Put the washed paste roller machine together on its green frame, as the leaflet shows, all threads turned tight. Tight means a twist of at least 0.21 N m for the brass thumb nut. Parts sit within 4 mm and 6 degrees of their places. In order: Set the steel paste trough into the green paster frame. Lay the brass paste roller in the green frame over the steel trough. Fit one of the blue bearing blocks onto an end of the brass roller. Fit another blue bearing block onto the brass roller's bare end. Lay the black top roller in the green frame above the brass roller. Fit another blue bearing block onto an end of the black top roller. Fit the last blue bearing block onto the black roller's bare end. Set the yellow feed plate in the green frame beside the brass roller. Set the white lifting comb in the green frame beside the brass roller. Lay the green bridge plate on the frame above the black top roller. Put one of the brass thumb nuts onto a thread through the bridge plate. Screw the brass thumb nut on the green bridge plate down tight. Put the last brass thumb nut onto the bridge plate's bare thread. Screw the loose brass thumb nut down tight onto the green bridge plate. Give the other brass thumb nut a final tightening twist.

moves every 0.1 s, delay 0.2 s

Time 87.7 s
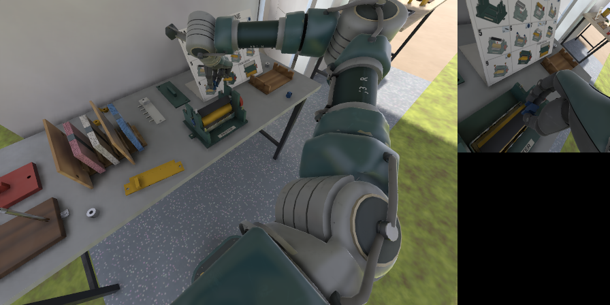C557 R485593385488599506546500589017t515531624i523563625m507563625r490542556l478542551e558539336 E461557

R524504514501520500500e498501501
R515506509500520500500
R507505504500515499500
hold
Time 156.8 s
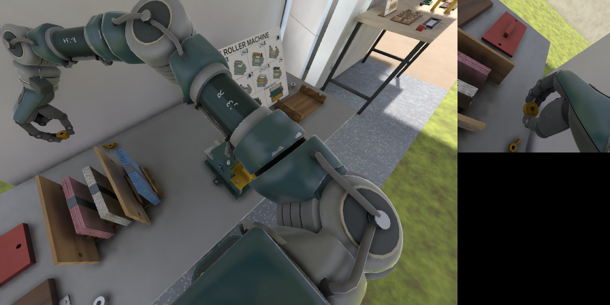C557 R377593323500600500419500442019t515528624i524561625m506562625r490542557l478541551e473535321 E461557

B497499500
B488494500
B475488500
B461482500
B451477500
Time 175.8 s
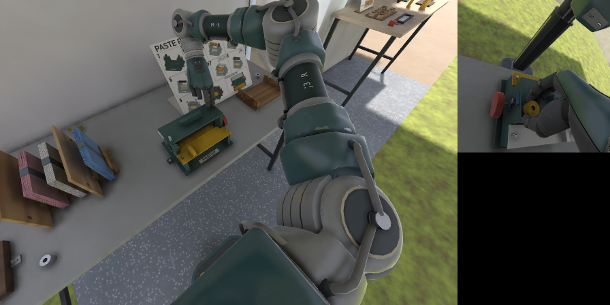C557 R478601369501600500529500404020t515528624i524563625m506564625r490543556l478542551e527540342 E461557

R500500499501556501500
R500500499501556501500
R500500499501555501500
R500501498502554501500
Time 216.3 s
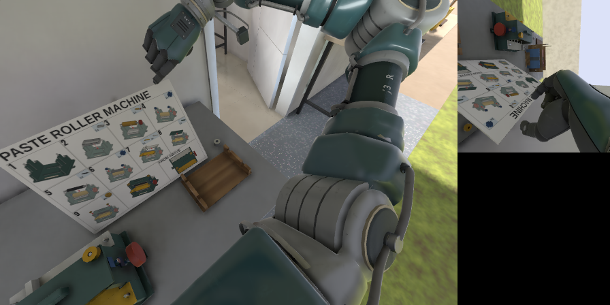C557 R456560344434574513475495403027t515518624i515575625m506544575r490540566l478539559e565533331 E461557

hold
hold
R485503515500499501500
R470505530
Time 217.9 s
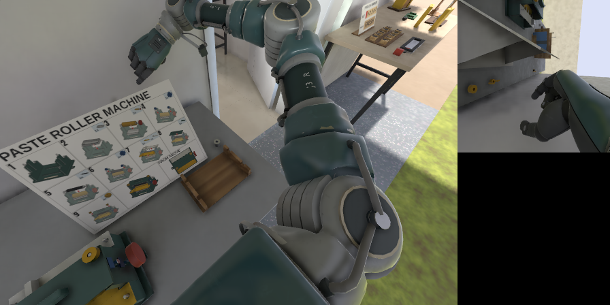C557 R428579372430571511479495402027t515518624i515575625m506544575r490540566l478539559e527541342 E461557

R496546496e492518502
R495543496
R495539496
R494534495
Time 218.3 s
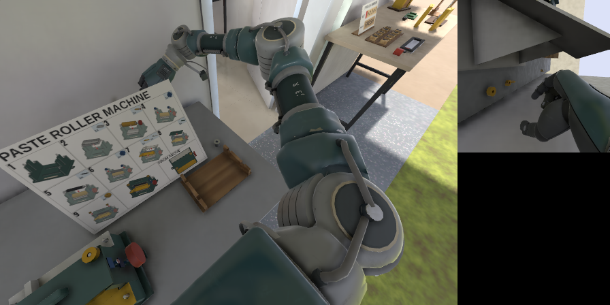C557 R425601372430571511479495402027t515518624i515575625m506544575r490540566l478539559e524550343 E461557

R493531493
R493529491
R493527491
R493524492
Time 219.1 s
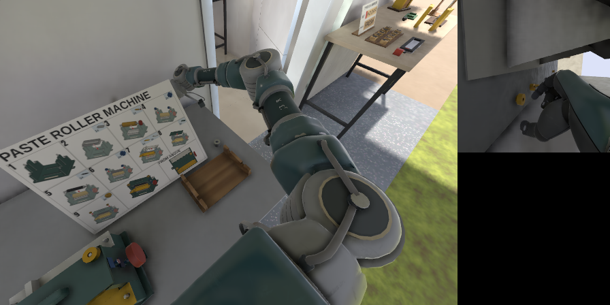C557 R420626367430571511479495402027t515518624i515575625m506544575r490540566l478539559e518563343 E461557

hold
hold
R500500499
R500500500
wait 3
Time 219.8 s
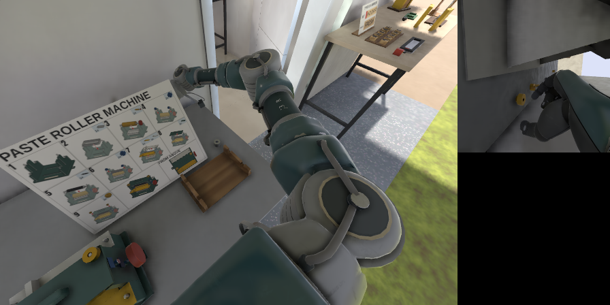C557 R420626367430570511479495402027t515518624i515575625m506544575r490540566l478539559e518563343 E461557

R493503493
R486506488
R482507485
R483507487
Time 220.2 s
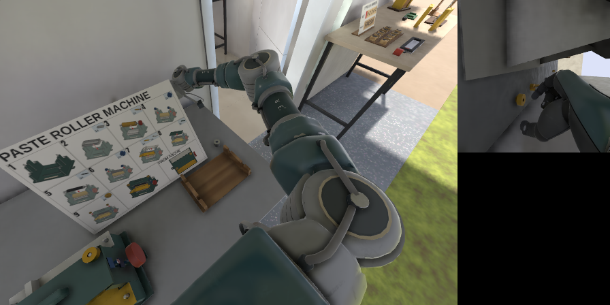C557 R418627366430571511479495402027t515518624i515575625m506544575r490540566l478539559e517563343 E461557

R486508488
R489510490
R493511493
R497513497
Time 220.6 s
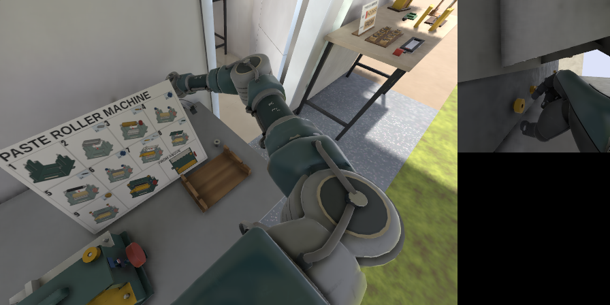C557 R412630361430571511479495402027t515518624i515575625m506544575r490540566l478539559e513565342 E461557

R500512499
R500510499
R500505499
hold
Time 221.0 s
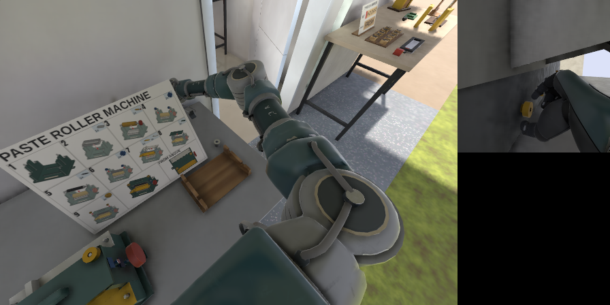C557 R410635360430571511479495402027t515518624i515575625m506544575r490540566l478539559e510568341 E461557

R500501499
Rt500503500i500498500
Rt500505500i500496500
Rt500505500
Rt500505500i500496500
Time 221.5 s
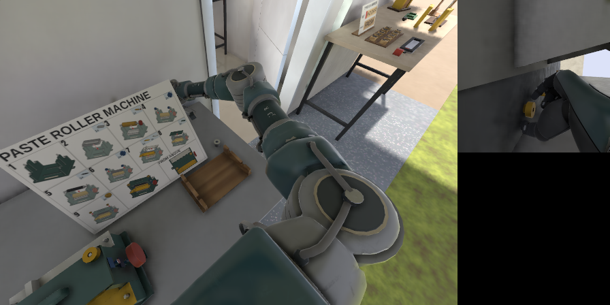C557 R410636360430570511479495402025t515519624i516574625m506544575r490540566l478539559e510569341 E461557

Rt500504500i500496500
Rt500504500
Rt500504500i500496500
Rt500505500i500496500
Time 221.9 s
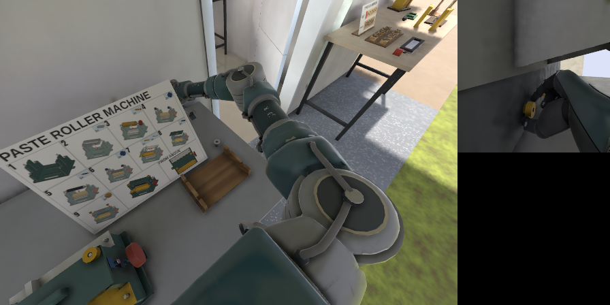C557 R410636360430571511479495402017t515525625i516570625m506544575r490540566l478539559e510569341 E461557

Rt499505500i499496500
Rt500501500i500499500
Rt501508498i501492498m500500498r500500499
Rt501515495i502485495m500500497r500500497l501500497
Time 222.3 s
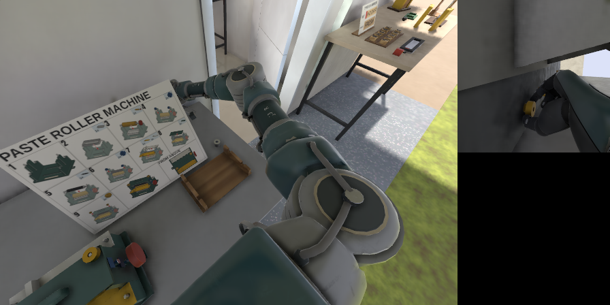C557 R410636360430571511479495402012t515529625i515567626m506544575r490540566l478539559e510569341 E461557

R500498499t502519493i503481493m500500497
R501491499m500500497r500500497
R502482500t501519494i502481494m500500497r500500497l500500498e504484503
R508476505m500500497l500500498e508480504
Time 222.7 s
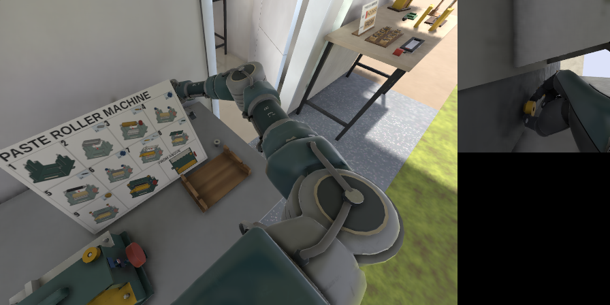C557 R410635360430571511479495402010t515530624i516565625m506544572r490540563l479539557e510569341 E461557

R514473510m500500497r500500497l500501498e514483504
R520472515
R522469516m500500497r500500497l500501498
R518464513
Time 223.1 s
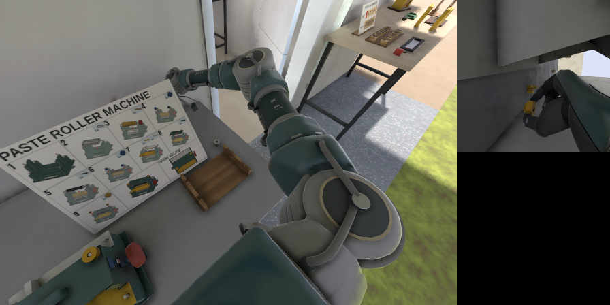C557 R415625364430570512479495402010t515530624i515565625m506544568r491540560l479540554e514562343 E461557

R513460509m500500497r499501498l500501498
R509455505
R507451503
R505449502m500501499r500501499
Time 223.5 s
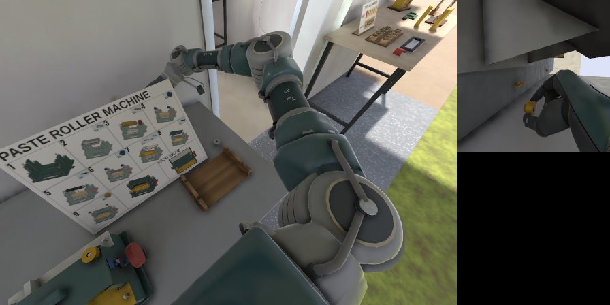C557 R422609369430570512479495402010t515530624i515565625m506544564r490541557l478541552e521555344 E461557

R504448502e504473497
R505448502
R505449502r500502499
R506451501
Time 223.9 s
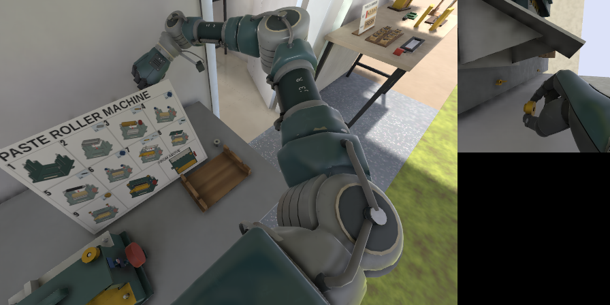C557 R424587370430570512479495402010t515530624i515565625m506545563r490542556l478541551e525544343 E461557

R506452498
R510458490
R514466484
R511480487
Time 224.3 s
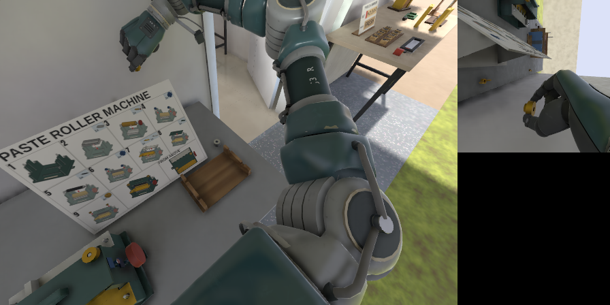C557 R427567371430571511479495402010t515530624i515565625m506545563r490543556l478541551e526535341 E461557

hold
hold
hold
B500501500
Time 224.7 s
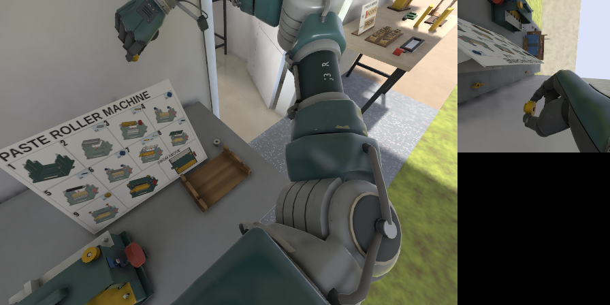C557 R431560367430571512479495402010t515530624i515565625m506545563r490543556l478541551e532531340 E461557

B496505500
B489514500
B480525500
B472535500
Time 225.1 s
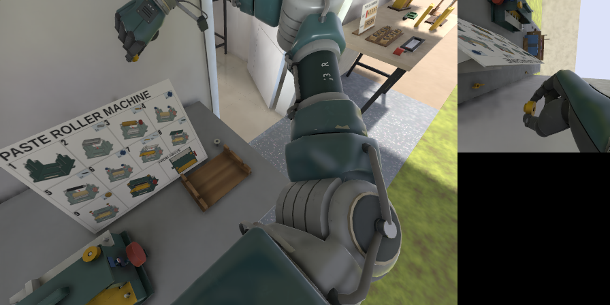C557 R431560367430571511479495402010t515530624i515565625m506545563r490543556l478541551e532531340 E461557

B466542500
B462547500
B460550500
B459551500
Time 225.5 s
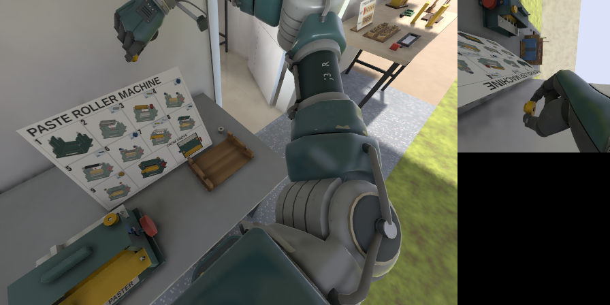C557 R430560366430571511479495402010t515530624i515565625m506545563r490543556l478541551e532531340 E461557

Rt500519494 B461549500
R500500499 B464545499
B469538499
B475531500
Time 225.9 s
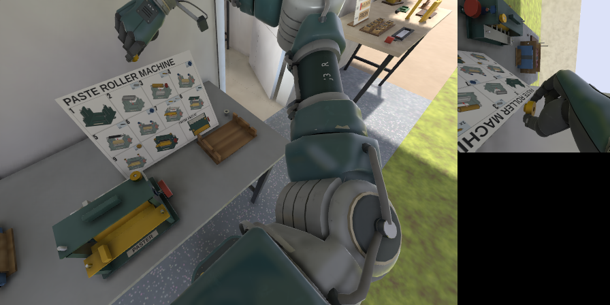C557 R431560367430571511479495402010t515530624i515566625m506545563r490543556l478541551e533531343 E461557

B483522501
B491512500
hold
hold
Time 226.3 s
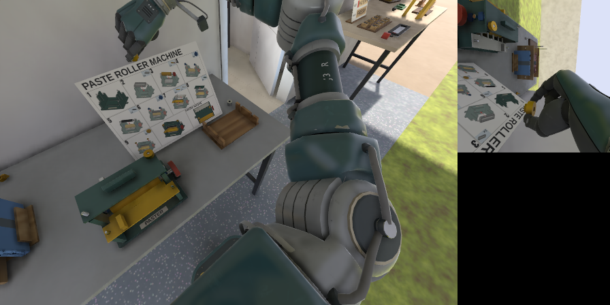C557 R431560367430571512479495402010t514530624i515566625m506545563r490543556l478541551e532531341 E461557

hold
hold
hold
hold
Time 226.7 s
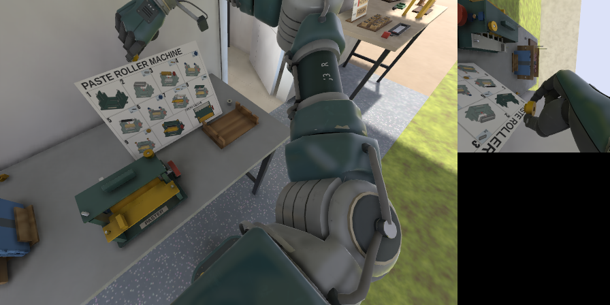C557 R431560367430571511479495402010t514530624i515566625m506545563r490543556l478541551e532531340 E461557

hold
R496502477500496500500
R491504456500492500500
R489505445500490500500
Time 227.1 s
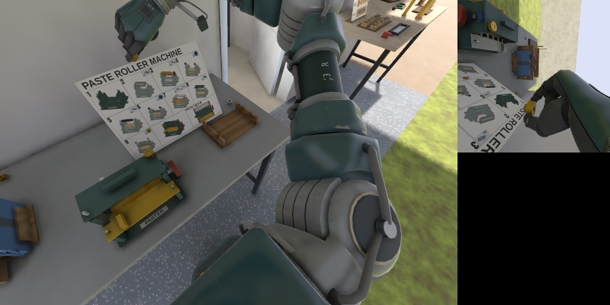C557 R430560366430571511479495402010t514530624i515566625m506545563r490543556l478541551e532531340 E461557

R490505446500490500500
R490506446500489500500
R490507447500489500500e495496499
R490509447500490500500e492495499
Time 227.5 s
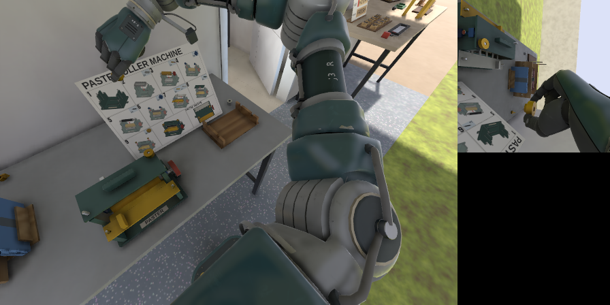C557 R426562344429571501493495400010t514530624i515566625m506545563r490543556l478541551e534531340 E461557

R490510448500490500500
R490513448500490500500
R490515449499490500500
R490517450499490500500
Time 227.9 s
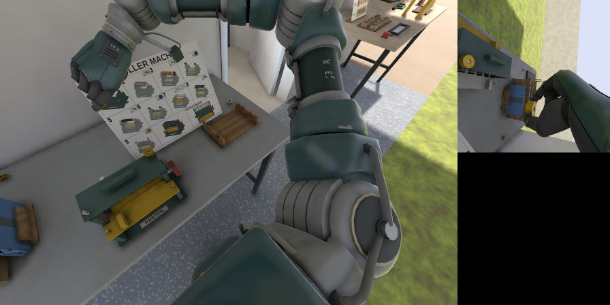C557 R422566322430571491509496400010t514530624i515566625m506545563r490543556l478541551e531529339 E461557

R490519450500490501500
R490520450500490501500
R491520450500490500500
R490519450500490500500e470502497
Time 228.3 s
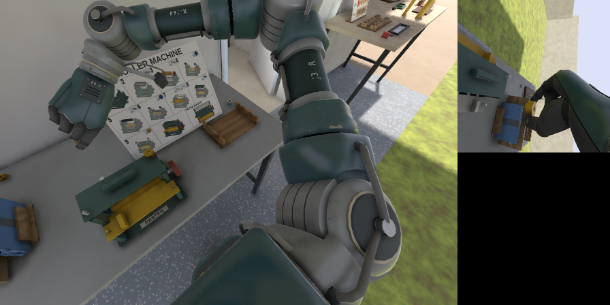C557 R418573301432571481523496403010t514530624i515566625m506545563r490543556l478541551e523530340 E461557

R490519452500491500500e470502496
R492521459500491500500e471506496
R494523469500491500500e475511497
R497526481500492500500e481515499
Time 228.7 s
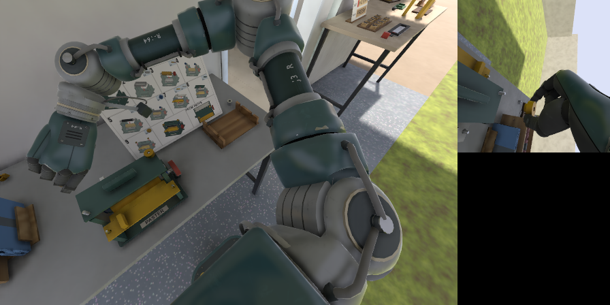C557 R414582281436571472536495407010t514530624i515566625m506545563r490543556l478541551e511532339 E461557

R498528490499493500500e485517500
R499520496500495500500e491511500
R500508498500498500500
hold
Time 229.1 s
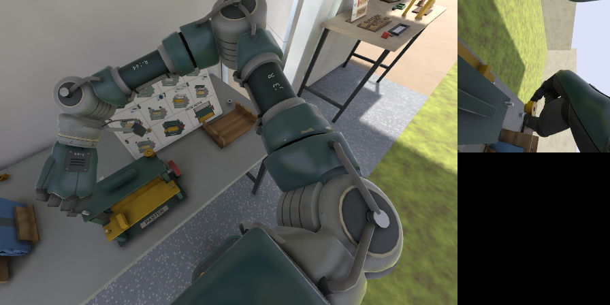C557 R413592273439571464546495412010t514530624i515566625m506545563r490543556l478541551e502538338 E461557

hold
R500501499
hold
hold
R500501500
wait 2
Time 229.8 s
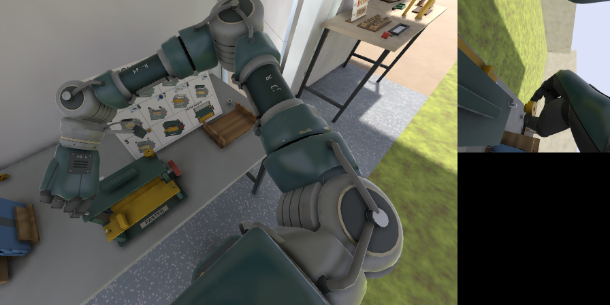C557 R413593273439571464547495412010t514530624i515566625m506545563r490543556l478541551e501539338 E461557

R500501499
hold
R500504497
R499509495500500499500
R499511495
R499510496
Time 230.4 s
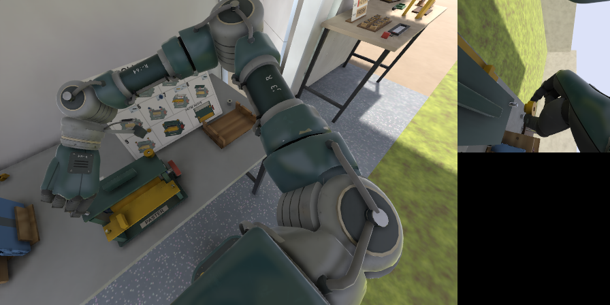C557 R413594274439571464547495412010t514530624i515566625m506545563r490543556l478541551e501539338 E461557

R500507498
hold
Rt502518494i503480493
hold
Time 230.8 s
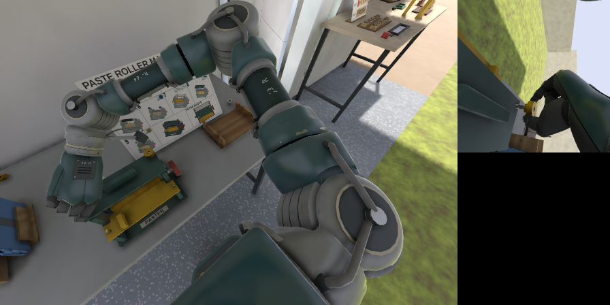C557 R412597272440571463547494412010t514530624i515566625m506545563r490543556l478541551e500541338 E461557

hold
hold
R500501498
hold
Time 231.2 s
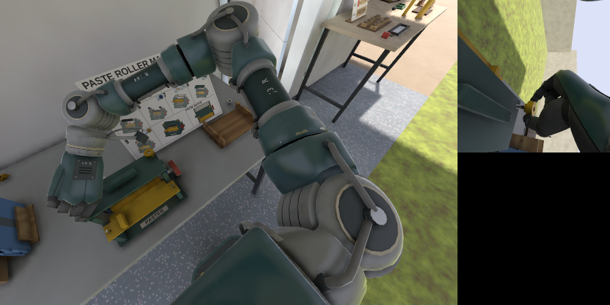C557 R412598272440571464547494412010t515530624i515565625m506545563r490543556l478541551e500541338 E461557

R500503498
R500504499
R500504499
R500504499
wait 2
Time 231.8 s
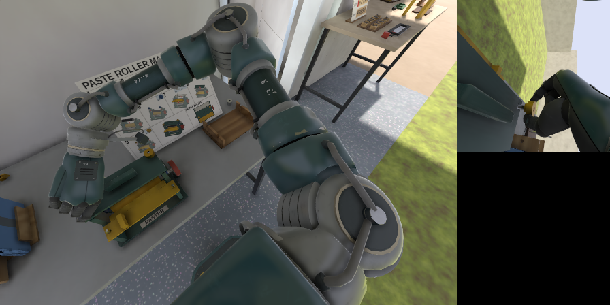C557 R412599272440571464547494412010t515530624i515565625m506545563r490543556l478541551e500542338 E461557

hold
R500503498
R500504498
R500505499
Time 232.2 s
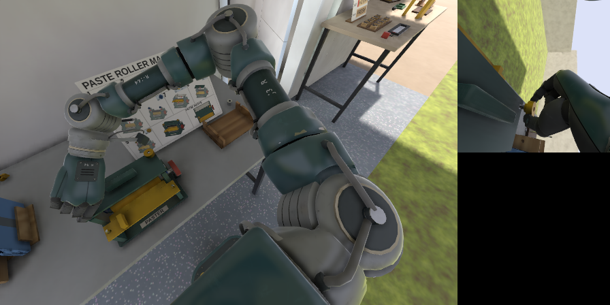C557 R412599272440571464547494412010t515530624i515565625m506545563r490543556l478541551e499542338 E461557

R500505499t501514496i502485496
Rt500505499i501495499
Rt500499500i500501500
Rt500499500i500501500
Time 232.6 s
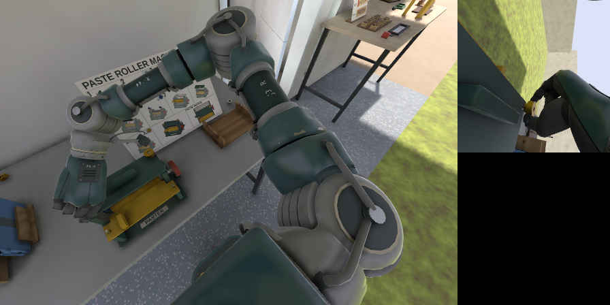C557 R412601272440571463547494412010t515530624i515565625m506545563r490543556l478541551e499543338 E461557

Rt500498500i500501500
Rt500498500i500502500
Rt500493500i500506500m500500502r500499501l500499501
Rt500492500i500507500m500499505r500499502l500499504
Rt501494500i500504500m500500506r500498506l500499503
Rm500500506r500499504l501499506
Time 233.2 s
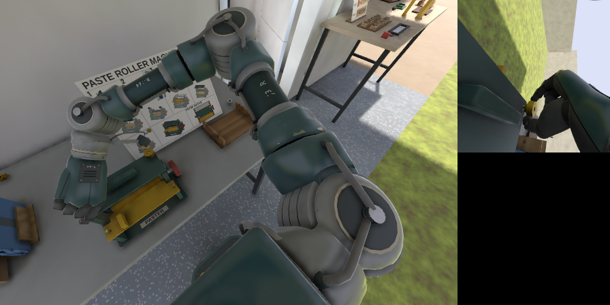C557 R412601272440571464547494412017t514525624i515570625m506545563r490543556l478541552e499543338 E461557

R500499499m500500505r500497504l501499504
R500494499m500499504r500498504l501499504
R500488499m500500502
R500481498m500500502l500500501
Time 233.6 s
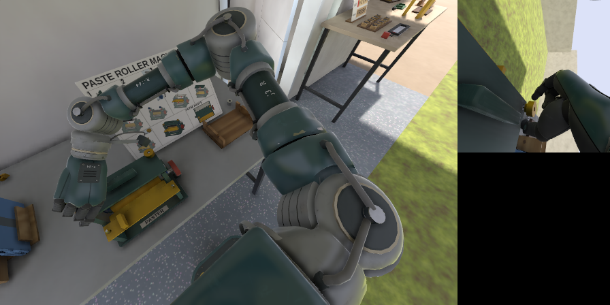C557 R412601272440571463547494412025t515519624i515574625m506544571r490541562l479539558e499543338 E461557

R500479498r500501501
R500486499r500501501
R500495499r500501501
hold
